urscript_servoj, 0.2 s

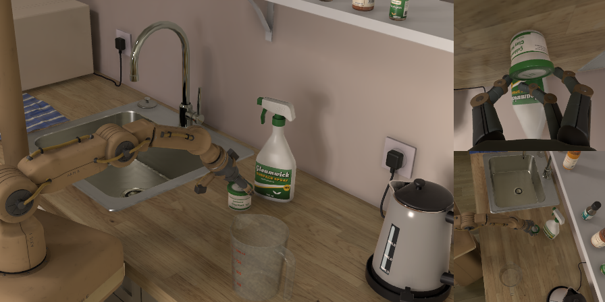R joints -68 75 36 -6 32 -94, 271 548 63, 22 62 -75, -89 44 9, 33, tips 0 -33 122, 10 41 123, -10 -12 115. Torso joints 523. Camera 889 -739 886, -41 79 -45, 88 47 3
servoj([-1.1923, 1.3074, 0.6340, -0.0968, 0.5602, -1.6354])
rq_move(175)
set_thumb([0.000, -0.033, 0.122])
set_index([0.010, 0.041, 0.123])
set_middle([-0.010, -0.012, 0.115])
set_torso([0.523])

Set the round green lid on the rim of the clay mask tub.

servoj([-1.1924, 1.3197, 0.6293, -0.0935, 0.5522, -1.6339])
rq_move(211)
set_thumb([0.000, -0.011, 0.116])
set_index([0.010, 0.009, 0.118])
set_middle([-0.010, -0.012, 0.114])
